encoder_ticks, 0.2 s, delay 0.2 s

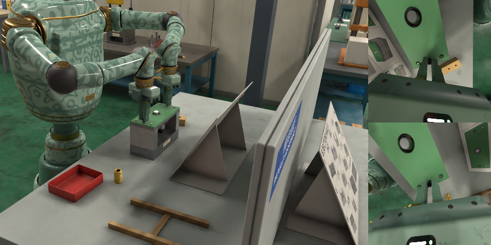R joints 81 28 -81 100 116 -115 -144, 459 -102 162, 0 0 -100, 96 -29 0, 12. L joints 98 25 -104 98 118 -92 158, 462 87 159, 0 0 -100, -84 54 -1, 12. Torso joints 365. Base. Camera 1040 -1167 687, -34 85 -41, 92 39 5
2973,2369,1123,3191,3368,735,407,12,3165,2333,870,3168,3387,1001,3841,12,365,0,0,2048

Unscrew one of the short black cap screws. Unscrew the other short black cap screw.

2972,2370,1123,3192,3367,735,407,0,3167,2330,868,3164,3395,996,3841,0,365,0,0,2048
